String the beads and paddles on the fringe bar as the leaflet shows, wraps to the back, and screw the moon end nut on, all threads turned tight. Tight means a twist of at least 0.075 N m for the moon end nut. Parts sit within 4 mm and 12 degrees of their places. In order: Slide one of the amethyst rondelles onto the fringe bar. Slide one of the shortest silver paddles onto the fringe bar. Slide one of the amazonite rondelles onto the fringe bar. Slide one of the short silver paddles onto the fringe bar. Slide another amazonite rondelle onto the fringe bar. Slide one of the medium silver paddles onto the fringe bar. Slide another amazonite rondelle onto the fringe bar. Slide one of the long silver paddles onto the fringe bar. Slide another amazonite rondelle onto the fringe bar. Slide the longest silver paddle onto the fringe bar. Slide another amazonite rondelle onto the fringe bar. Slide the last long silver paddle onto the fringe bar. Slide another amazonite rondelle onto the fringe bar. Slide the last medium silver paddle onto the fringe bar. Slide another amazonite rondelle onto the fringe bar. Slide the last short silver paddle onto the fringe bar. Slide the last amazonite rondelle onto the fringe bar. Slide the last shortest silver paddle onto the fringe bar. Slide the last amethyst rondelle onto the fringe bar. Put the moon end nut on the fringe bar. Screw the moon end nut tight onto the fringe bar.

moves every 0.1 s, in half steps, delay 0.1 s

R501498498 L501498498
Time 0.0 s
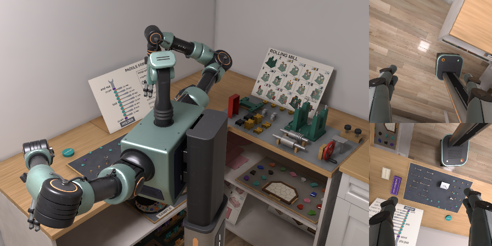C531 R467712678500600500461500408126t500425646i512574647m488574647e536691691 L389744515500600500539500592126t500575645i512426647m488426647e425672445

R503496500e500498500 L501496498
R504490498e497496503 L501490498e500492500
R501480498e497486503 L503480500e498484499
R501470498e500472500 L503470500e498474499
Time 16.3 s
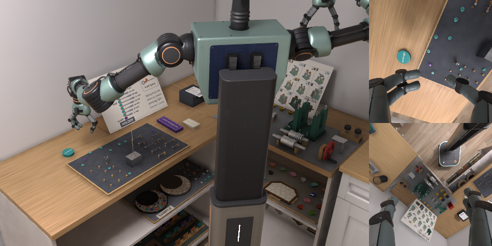C531 R636646680500600500401500488126t500425646i512574647m488574647e683625627 L383767673500600500593500463043t500536636i512476631m488476631e420687606

L494538485t500495498i500505500m500505500
L494538485500496500500t500495500
L495538488502496501500t500494500
L495536488502496501500t500493500
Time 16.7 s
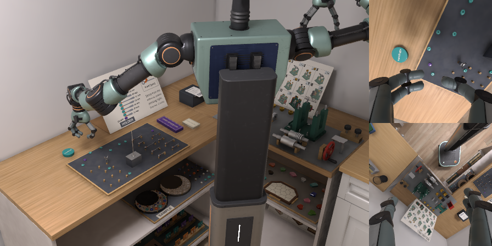C531 R636646680500600500401500488126t500425646i512574647m488574647e683625627 L382775670501600500594499467028t500527630i512482631m488482631e423691607

L496536486500496500500
L496536486500496500500t500495500
L495538488499496502500t500499499i500502499m500502499
L496540489499496502500t500498500i500501500m500501500
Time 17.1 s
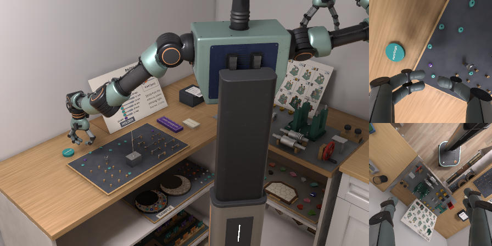C531 R636646680500600500401500488126t500425646i512574647m488574647e683625627 L381783668501600500595499469021t500521630i512483631m488483631e425694610

L496538492502496501500t500498499i500502499m500502499
L498538490502496501500t500499500i500499500m500499500
L498534490500496500500
L499530494
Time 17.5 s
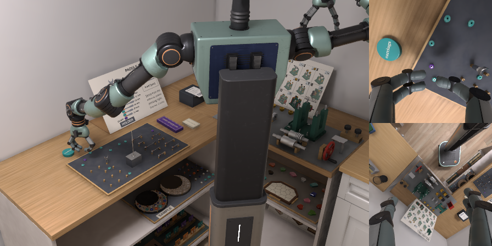C531 R636646680500600500401500488126t500425646i512574647m488574647e683625627 L380792666500600500596500472017t500518629i512484630m488484630e429697615

L500518497
hold
hold
hold
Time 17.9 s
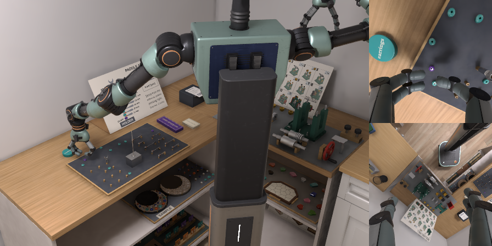C531 R636646680500600500401500488126t500425646i512574647m488574647e683625627 L380797666501600500596499473018t500518629i512483630m488483630e430698619

hold
hold
R501504498e498500496 L500502497e500506497
R501516498e498512496 L501514498e500518497
R501528496e500526497 L501528498e500530497
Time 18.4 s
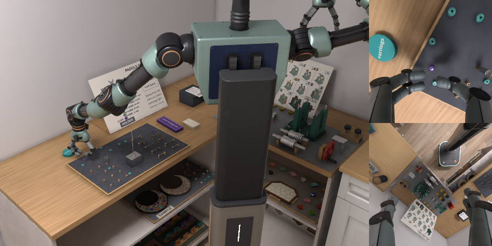C531 R636646680500600500401500488126t500425646i512574647m488574647e683625627 L379797665500600500596500473018t500518629i512483630m488483630e430698619

R501532496e500532497 L500532500e500534500
R503522497e500522497 L498522499e498524499
Re500508500
R501500496
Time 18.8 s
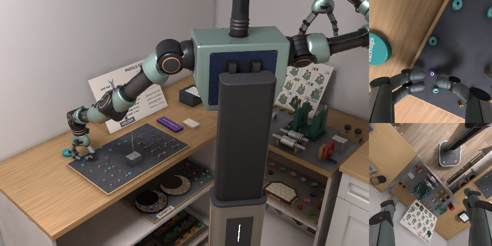C531 R637652680500600500401500488126t500425646i512574647m488574647e683630627 L379803666500600500596500473018t500518629i512483630m488483630e430704619

hold
hold
hold
L503504500
L506512499
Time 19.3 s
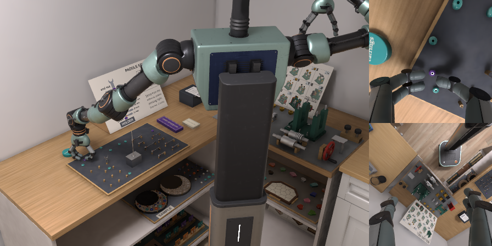C531 R637652680500600500401500488126t500425646i512574647m488574647e683631627 L379803665500600500596500473018t500518629i512483630m488483630e430704619

L506514499
L503512500
L501506498
hold
